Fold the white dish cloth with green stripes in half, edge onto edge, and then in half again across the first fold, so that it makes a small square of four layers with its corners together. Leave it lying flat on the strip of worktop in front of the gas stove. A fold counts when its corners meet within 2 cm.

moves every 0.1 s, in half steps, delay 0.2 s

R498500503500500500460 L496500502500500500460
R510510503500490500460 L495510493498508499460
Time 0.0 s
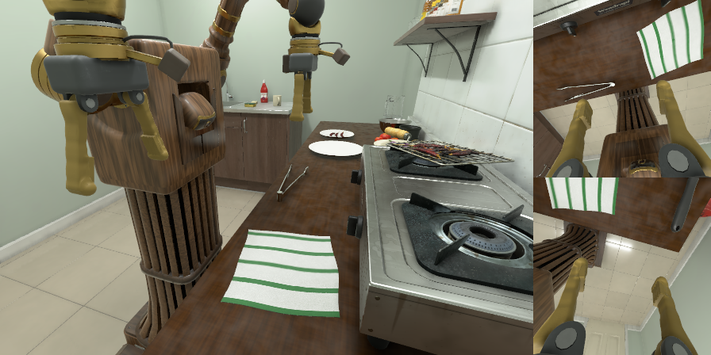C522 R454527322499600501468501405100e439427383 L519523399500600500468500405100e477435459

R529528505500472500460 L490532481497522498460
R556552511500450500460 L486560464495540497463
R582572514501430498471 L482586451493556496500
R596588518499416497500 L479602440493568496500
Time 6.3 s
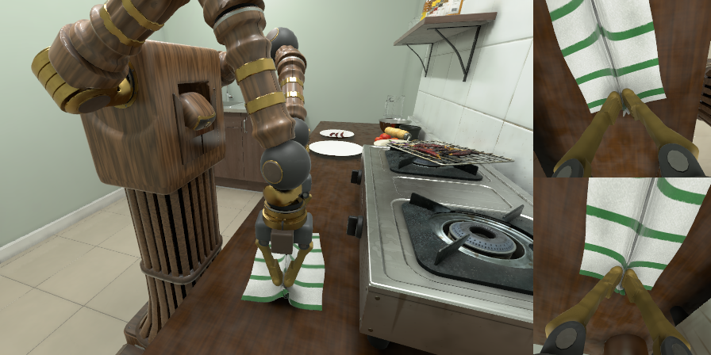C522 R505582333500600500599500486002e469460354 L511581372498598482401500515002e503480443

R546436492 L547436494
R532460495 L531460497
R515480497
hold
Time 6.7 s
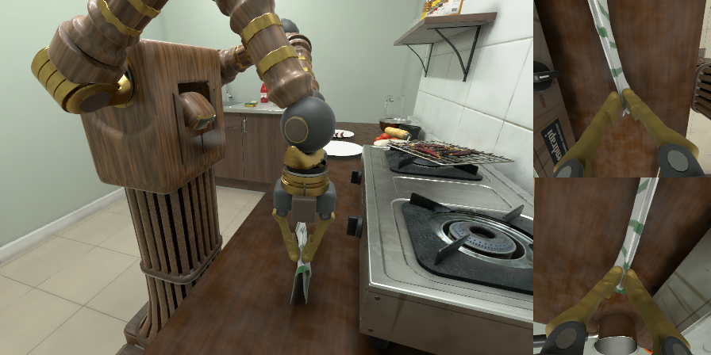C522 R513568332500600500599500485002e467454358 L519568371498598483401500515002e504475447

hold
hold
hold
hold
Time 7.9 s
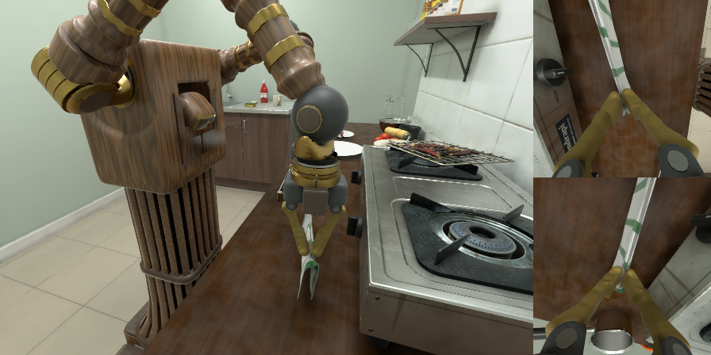C522 R516566331500600500599500486002e467454359 L521566371498598483401500515002e505475447

hold
hold
Le516546500
Le525558509
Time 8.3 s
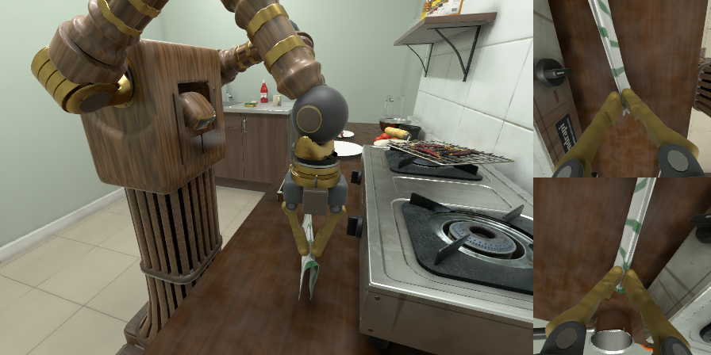C522 R516566331500600500599500486002e467454359 L521566371498598483401500515002e505475447

L496500502e532574516
Le534584517
Le531588518
Le528596516
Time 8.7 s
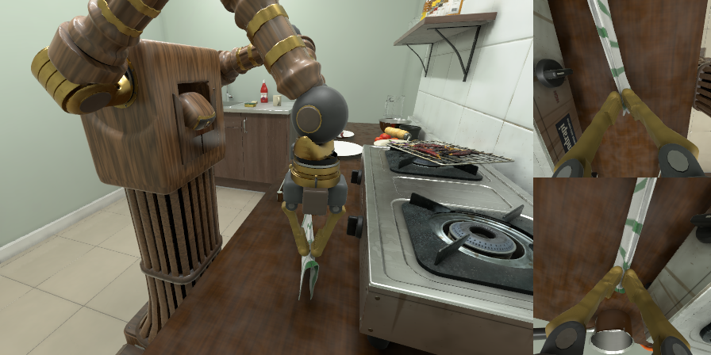C522 R516566331500600500599500486002e467454359 L521566371498598483401500515002e507479449

R487504502 L489502503e520590509
R469514506 L471514507
R447528509 L448528510
R427542511 L427542511
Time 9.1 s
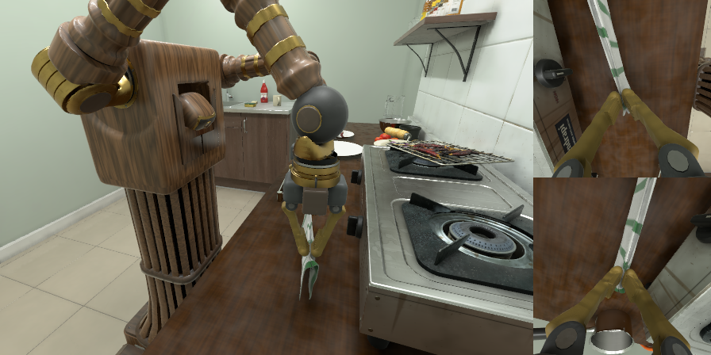C522 R515566331500600500599500486002e467454359 L521566371498598483401500515002e512490454

R414552513 L414552513e498532492
R410558513 L407558514
R407562514 L406562516
R407562514 L406562516
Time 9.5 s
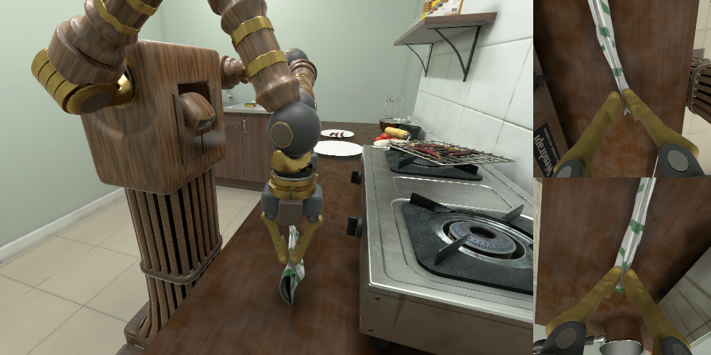C522 R506572333500600500599500486002e466453356 L512572372498598482401501515002e513493454

R410560513 L411558516e491540479
R420552512 L419550514
R434542511 L433540513
R449528508 L451530509
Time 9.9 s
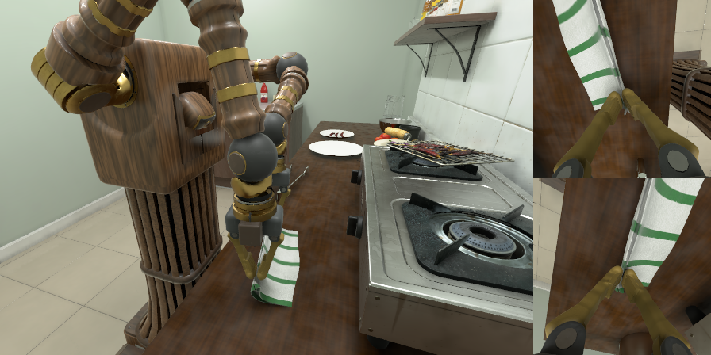C522 R492582335500600500599500485002e465455350 L497582374498598483401501515002e512496451

R465518505 L467518506
L481508505
R487504502500500500534 L486502504500500500534
R487500502 L486500504
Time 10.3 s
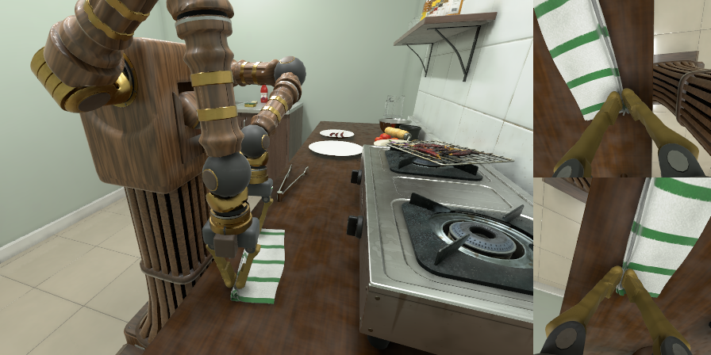C522 R483588336500600500599500486002e465458345 L489588375498598482401501515002e510498448

R487500502 L486500504
R490500501
hold
hold
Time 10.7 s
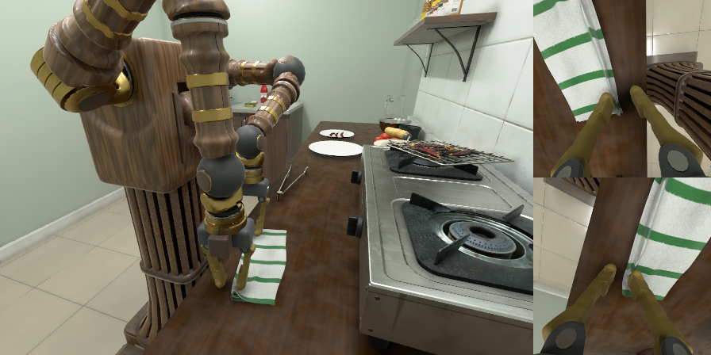C522 R481588337500600500599500486031e465458345 L486588376498598482401501515035e510498448

hold
hold
R498480499 L499480502
R499458502500504500500 L501454507
R507444508500528500500 L513418535502500501500e524464546
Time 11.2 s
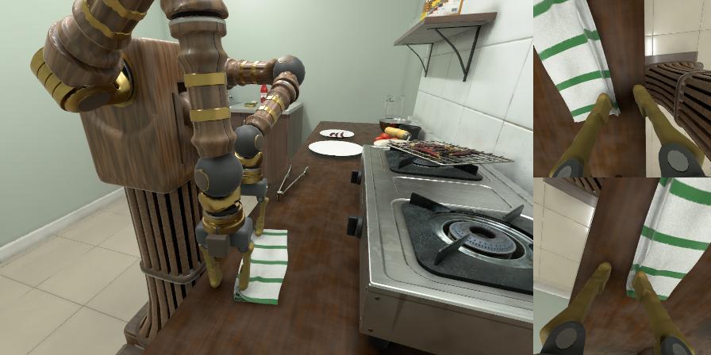C522 R480588337501600500599500486036e464458345 L486588376498598482401501515036e510498448

R514446520499556502514 L521398572504500500540e536444578
R528460532499584502500 L539400610504500500540e545442611
R539472541499602502500e539506593 L549412633507500499540e544444633
R546484549500610500500e547520600 L554428648507500499540e540454649
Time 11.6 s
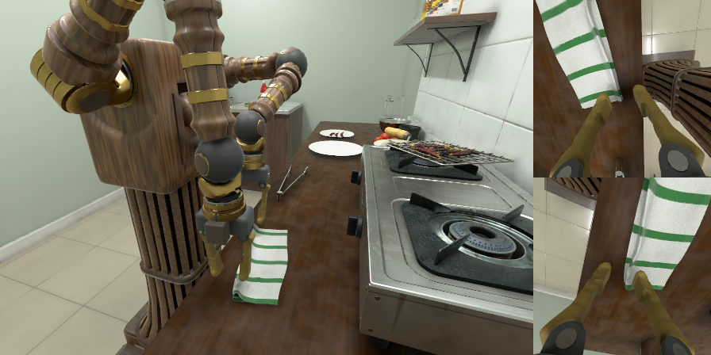C522 R481581338500600500597500474039e462452349 L488578380498599483401501515038e512491453

R547494552500612500500e550532606 L555438655507500499527e530462657
R548502553501612498500e551544605 L556448661507500499500e518472662
R547512552501610498500e548550589 L556454661509500500500e508480665
R543520545501604498500e543552561 L552460651e494488657
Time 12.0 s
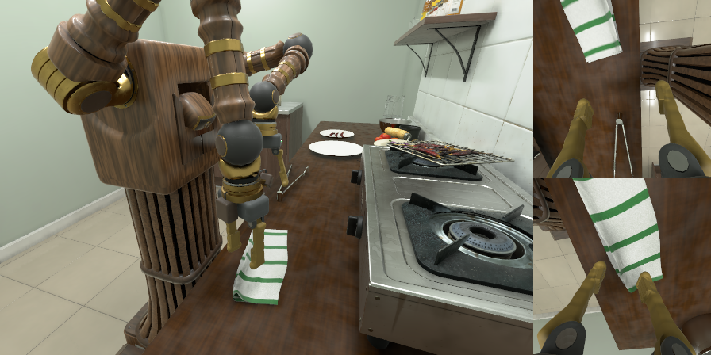C522 R489578344499600500566500425050e466451363 L496565402498599486401500515100e518480475

R534528538500594500500e539554533 L547464637507500499500e487496640
R520530525500576500500e533550512 L536472610507500499500e485504611
R510526515500558500500e527544501 L527480582
R502518505498536499500e522536498 L515490550
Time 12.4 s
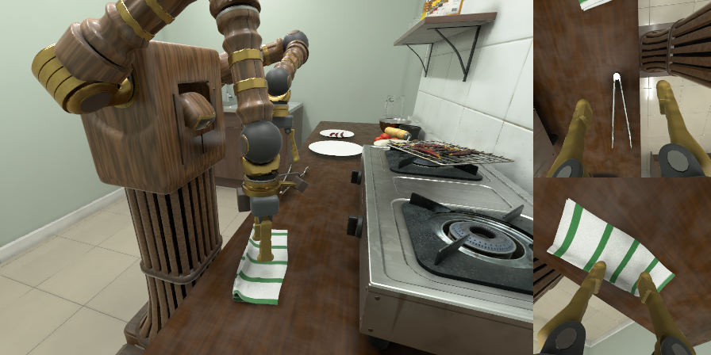C522 R496581352499600500513500401050e471455375 L505558426498599489401500515100e517475502

Re517530498 L506496526
hold
hold
L497498501
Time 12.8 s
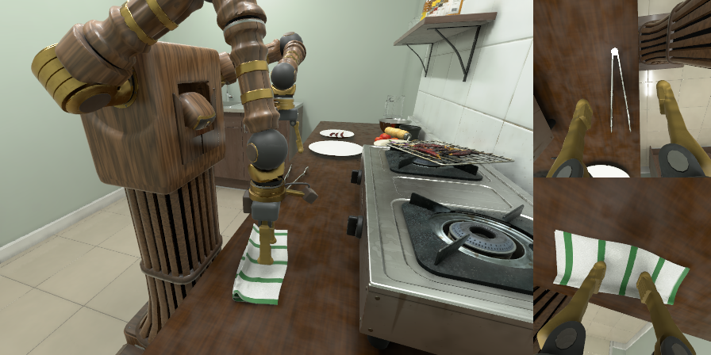C522 R498584354499600499487499401050e473458374 L509556437498600491401500515100e515475513

R497498501501500498500
hold
hold
hold
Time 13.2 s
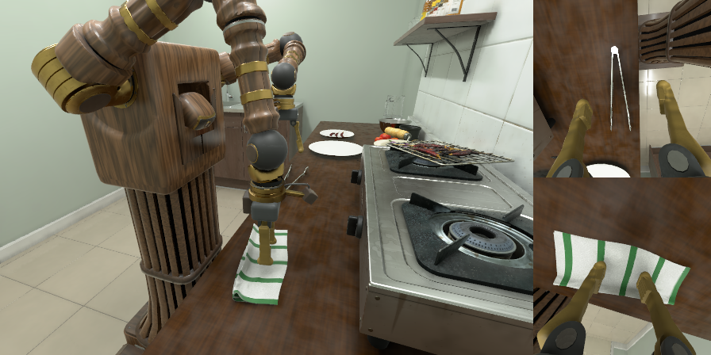C522 R498584354499600500487500401050e472458374 L509556437498600491401500515100e515475513

R495504497500502500500
R496510495
R496518495501504498500
R497520498
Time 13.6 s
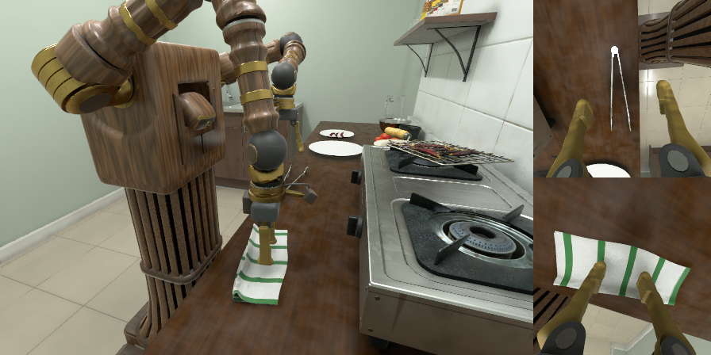C522 R498585354499600500487500401050e472458373 L509556437498600491401500515100e515475513

R496520500
R496516500500500500494
R500510500
R503506499500500500490
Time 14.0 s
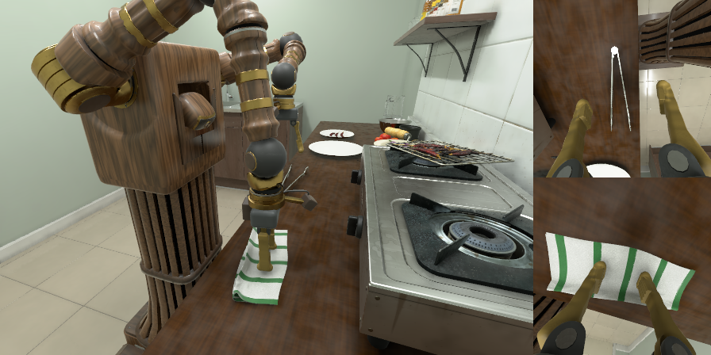C522 R498588353500600500485500401050e473460371 L509556437498600491401500515100e515475513

R503506499500500500490
R504506498500500500490
R503506499500500500490
R503506499500500500490
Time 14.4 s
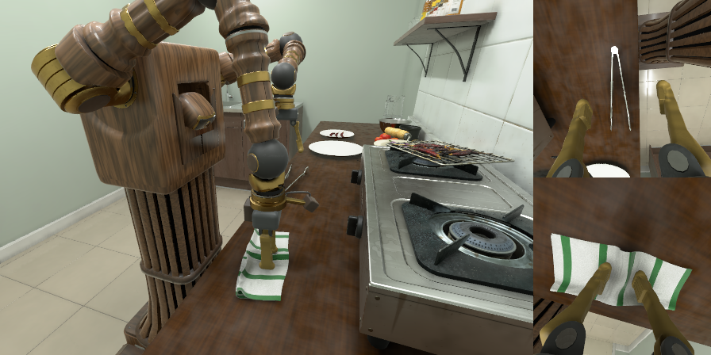C522 R499588353500600500486500401032e474461371 L509556437498600491401500515100e515475513

R503508499500500500490
R503506499500500500490
R503506499500500500492
R500506500500500500495
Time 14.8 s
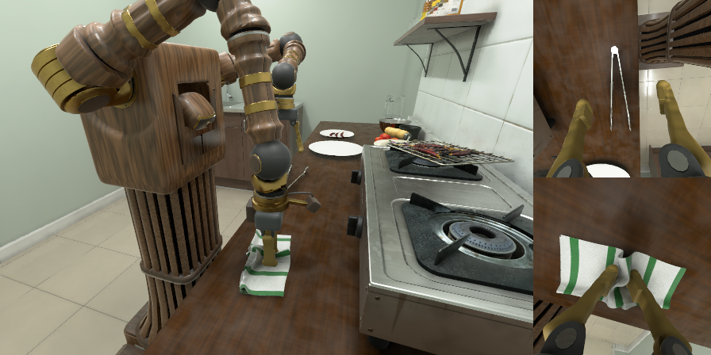C522 R500589353500600500486500401012e474462371 L509556437498600491401500515100e515475513

hold
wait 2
R497488501
R497470501501502498490
R497448501
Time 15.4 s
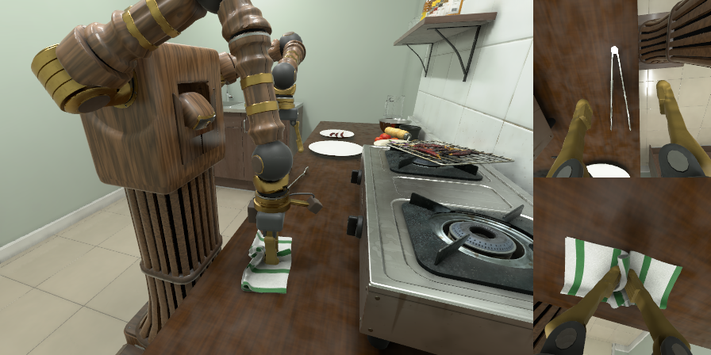C522 R500589353500600500486500401004e475462372 L509556437498600491401500515100e515475513

R495436502
R495448502500500500500
hold
hold
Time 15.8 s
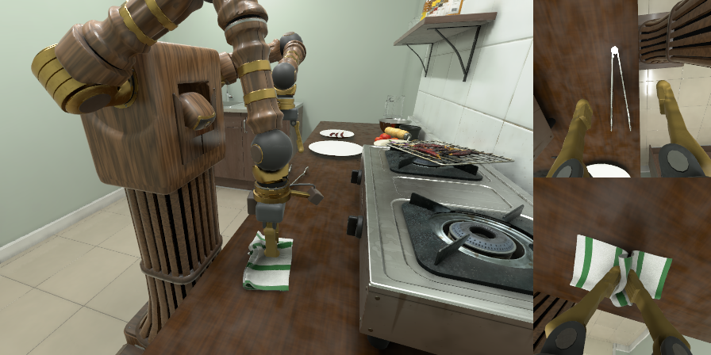C522 R500583353500600500485500401003e472457373 L509556437498600491401500515100e515475513

hold
hold
R497498501
Re513522494
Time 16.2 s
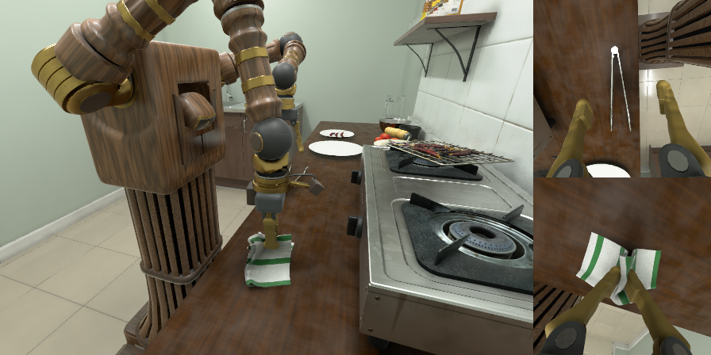C522 R500579353500600500485500401003e470455375 L509556437498600491401500515100e515475513

Re511518476
Re506514457
Re505514447
Re502516444
Re501518445
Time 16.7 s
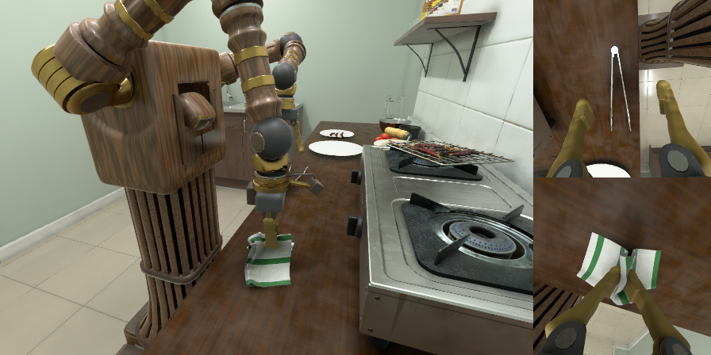C522 R500579353500600500485500401003e470454372 L509556437498600491401500515100e515475513

Re501518445
Re501520445
Re501522445
Re500524443
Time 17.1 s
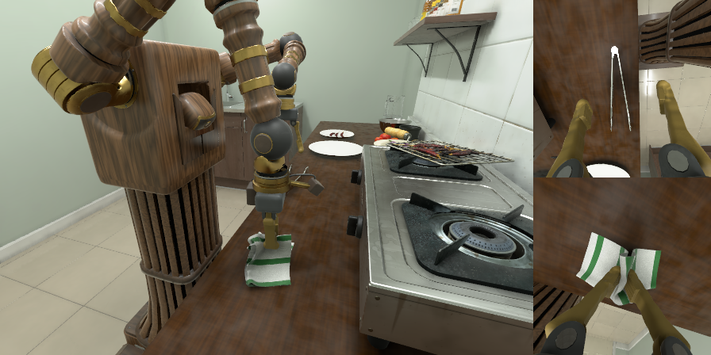C522 R500579353500600500485500401003e468453364 L509556437498600491401500515100e515475513

Re498526439
Re496530434
Re494532430
Re491536426
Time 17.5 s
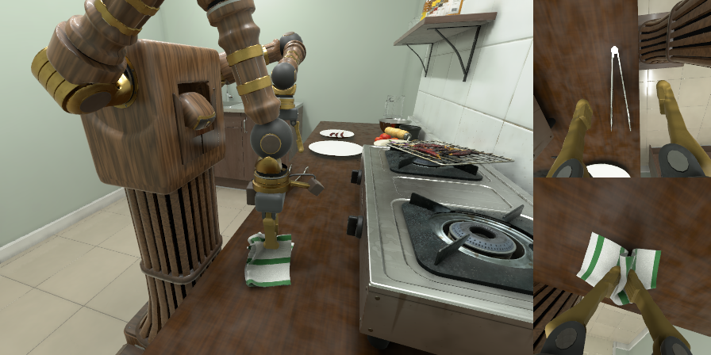C522 R500579353500600500485500401003e466453356 L509556437498600491401500515100e515475513

Re488542420
R497492501e484542419
R497472501e478526433
R500448500
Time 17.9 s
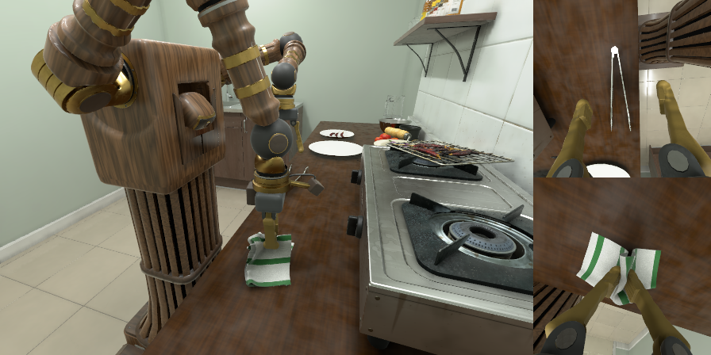C522 R500579353500600500485500401003e463455347 L509556437498600491401500515100e515475513

R503426499
R503420502
R504428505
R506450513
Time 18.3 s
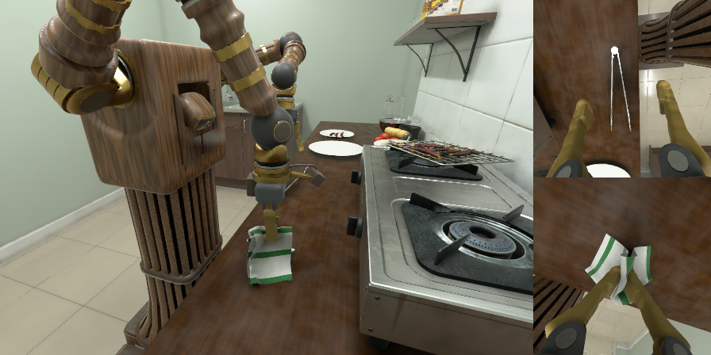C522 R501573352500600500485500401003e457453339 L509556437498600491401500515100e515475513

R509484533
R511518554
R509544577e571546545
R511560589e581556555
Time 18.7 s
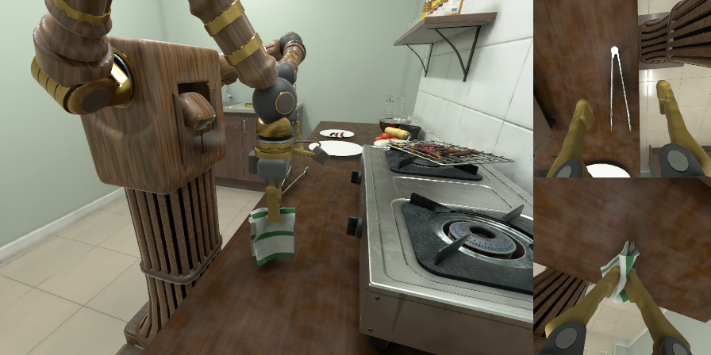C522 R502564354500600500485500401003e453449339 L509556437498600491401500515100e515475513

R512566596e582564562
R511570598e582570567
R513570599
R512568596
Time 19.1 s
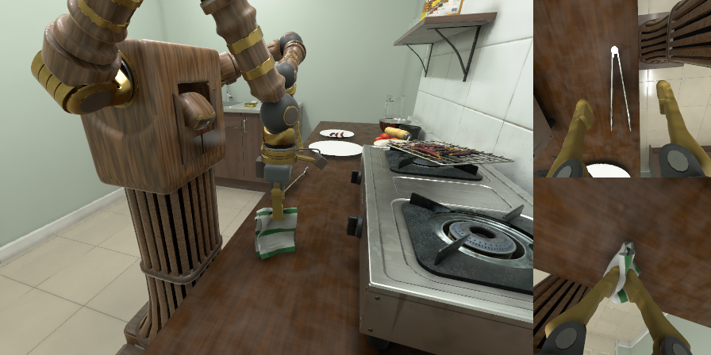C522 R504572367499600500485500401003e463453349 L509556437498600491401500515100e515475513

R511560587
R507548573e544568536
R503534555e532558516
R502520538
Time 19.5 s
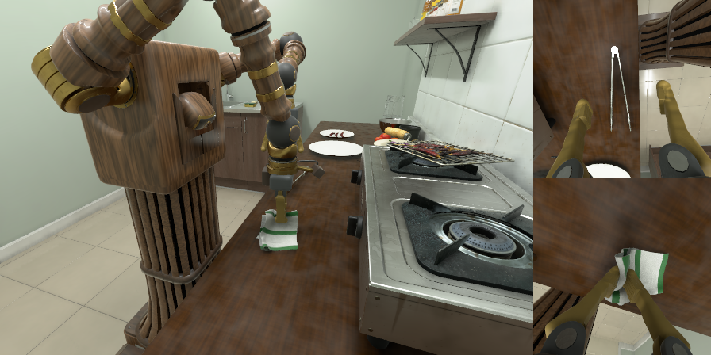C522 R507583382499600500485500401003e473460363 L509556437498600491401500515100e515475513

R500510521
R499504511500500500537
hold
hold
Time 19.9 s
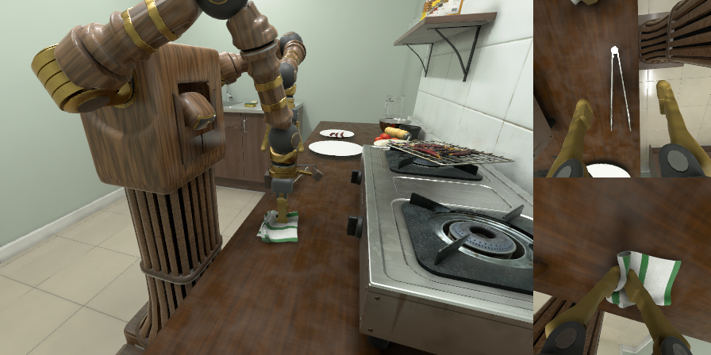C522 R508588389500600500485500401003e476465369 L509556437498600491401500515100e515475513

hold
hold
hold
R496494502
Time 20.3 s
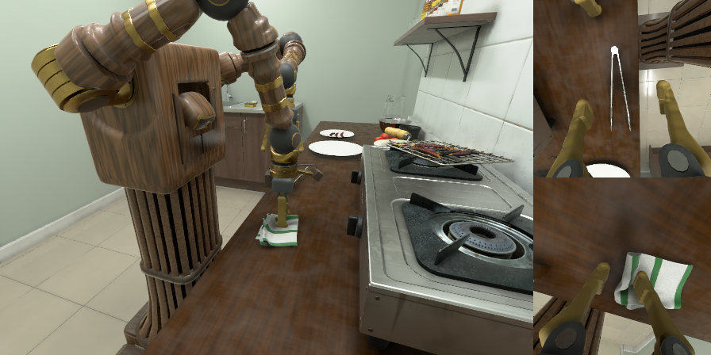C522 R508588389499600500485500401040e476465369 L509556437498600491401500515100e515475513

R495478502
R486462508
R463454520
R441464535
R432492539
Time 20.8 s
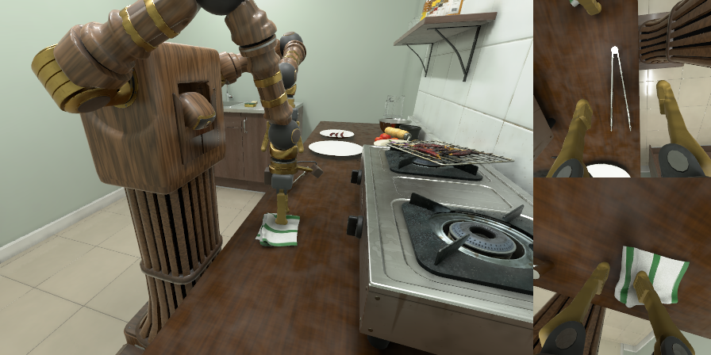C522 R507584390499600500485500401040e475463369 L509556437498600491401500515100e515475513

R440518537
R458538525
R479542513e528550500
R490530506e525546480
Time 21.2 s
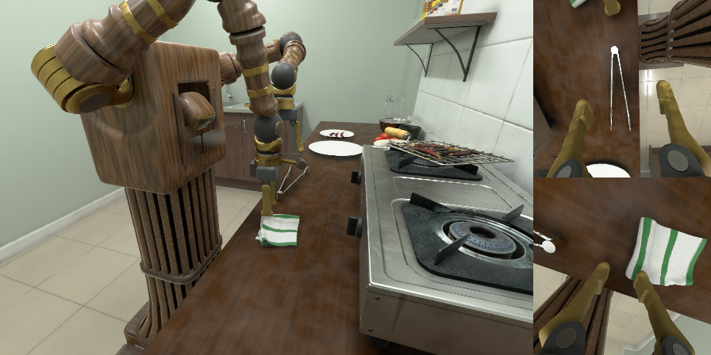C522 R498583395500600500485500401040e472457377 L509556437498600491401500515100e515475513

R496516502501498498500e519536467
hold
hold
hold
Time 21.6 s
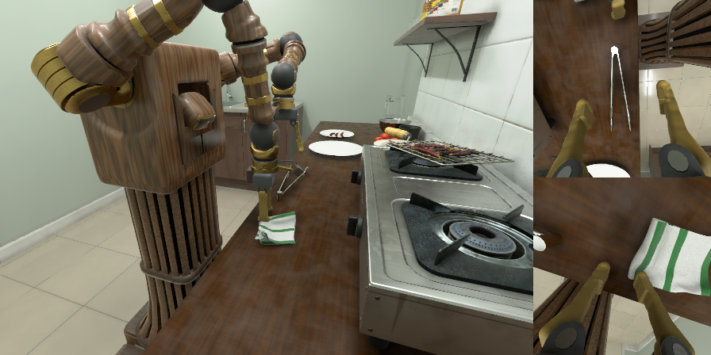C522 R496588396500600500485500401040e474460381 L509556437498600491401500515100e515475513

R496480502
R495452502
R493414492
R489384480500500500540
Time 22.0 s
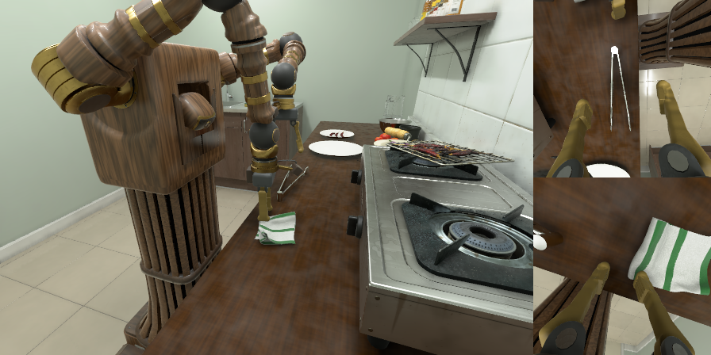C522 R496587396500600500486500401040e474460381 L509556437498600491401500515100e515475513

R482370458500500500540
R476374441500500500540e428442372
R470388423502500501540
R467404417500500500522
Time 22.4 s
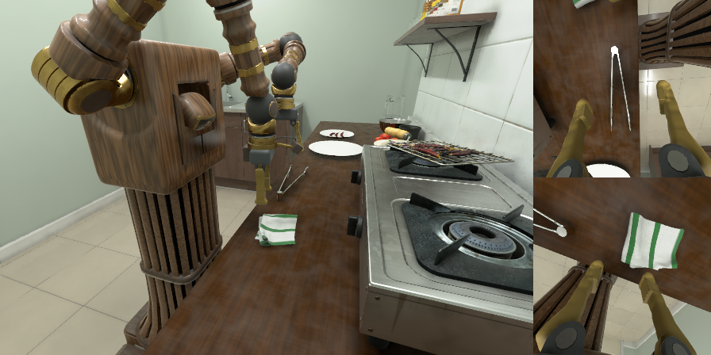C522 R495569392500600500485500401068e465448371 L509556437498600491401500515100e515475513

R469424420
R471444433
R481466457
R488482477
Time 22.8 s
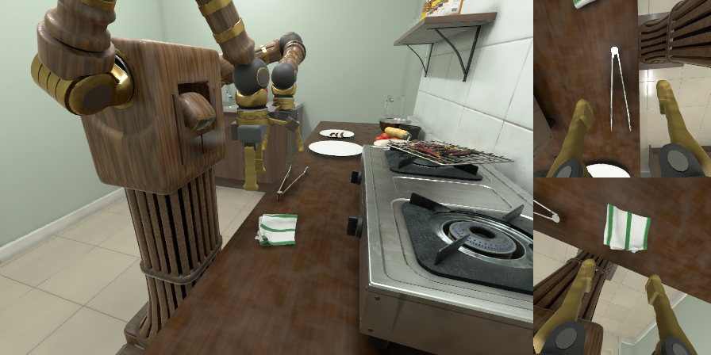C522 R491554379501600500485500401080e450439354 L509556437498600491401500515100e515475513

hold
hold
R497500501500500500500
hold
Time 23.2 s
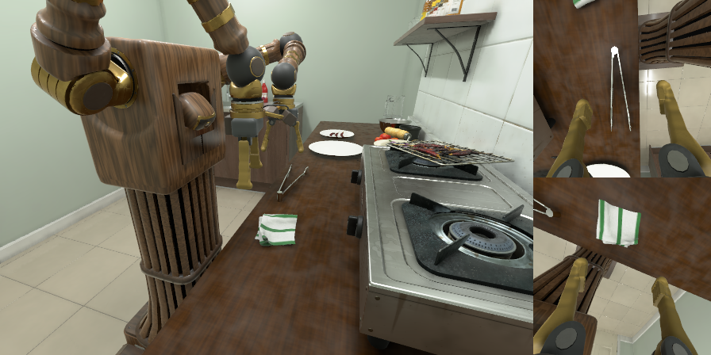C522 R489551374500600500485500401100e445437348 L509556437498600491401500515100e515475513

hold
hold
hold
R502512497500484500460 L494508474497498501460
R505528491500468500460 L492516445493498501460
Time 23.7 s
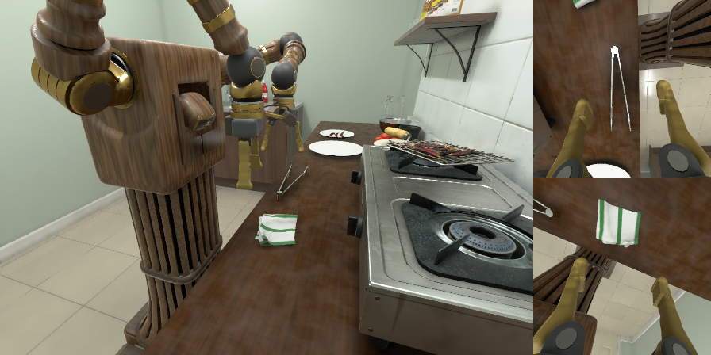C522 R489551374500600500485500401100e445437348 L509556437498600491401500515100e515475513

R512550484499446502460 L490530409490496501462
R514564480499432502460e564576456 L486538386487496502500e528538394
R516572479499422502461e567586455 L485546372486494501500e527550384
R514576480499418502500e564590456 L484550369483494502500e522560384
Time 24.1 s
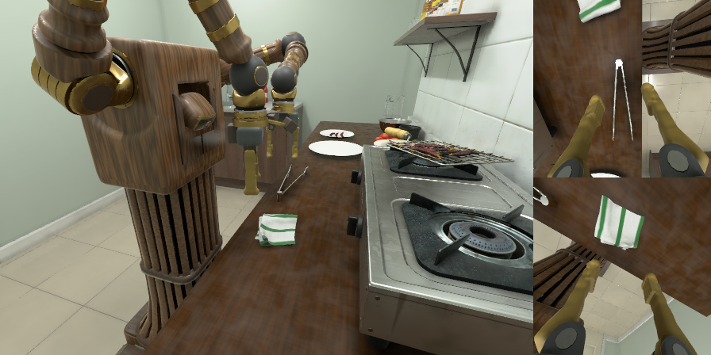C522 R490556373499600500504500400057e448440347 L509559428498599488401500513058e517476507

R514578480497416501500e560590463 L485556368483494502500e514564386
R510578483498418499500 L485558372483494502500e507568391
R510572487498424499500 L485562384485494503500e502576402
R505566491500432500500 L487564401485494503500
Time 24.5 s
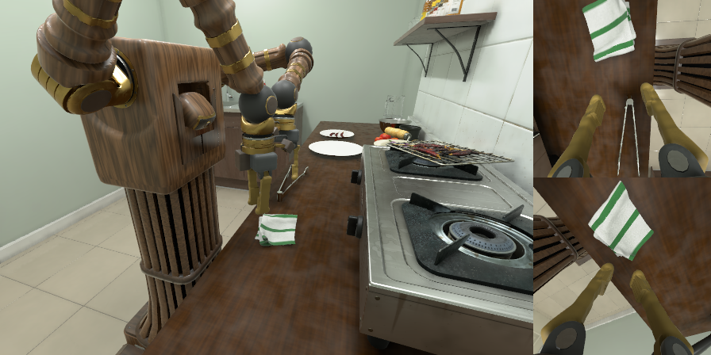C522 R493568369498600499548500412028e456450341 L507567407497598480401499510058e520482489

R502552497500444500500 L489560430487494502500
R498540499500458500500 L491552458490496501500
R497524501498474499500 L495534481494498499500
hold
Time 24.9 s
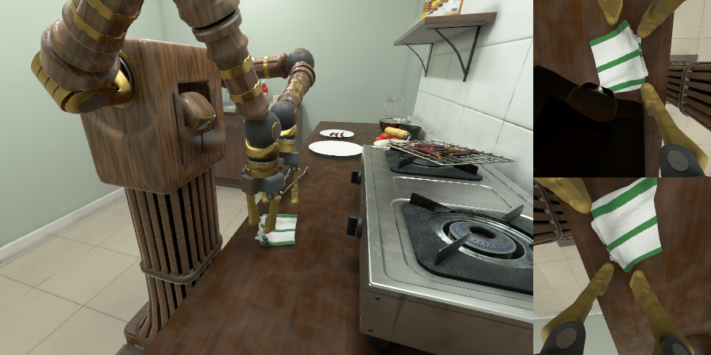C522 R495579367498600498577501436028e462460339 L506577391496596473400498507058e520491475

hold
hold
hold
R491512500
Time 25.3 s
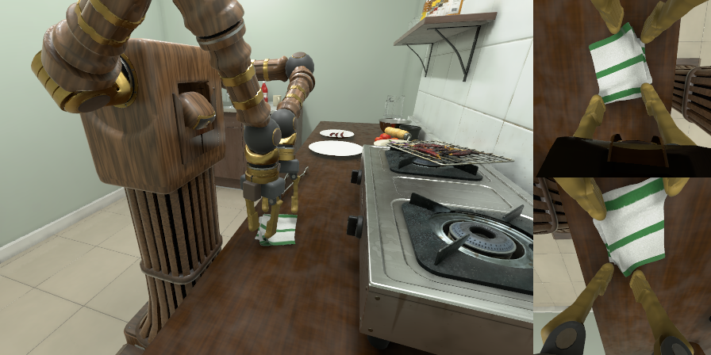C522 R495581367498600498582500442028e464462339 L506581390496596471400498507058e520494472

R488526498501502498500
R487536499
R491536500
R495530502
R495524502
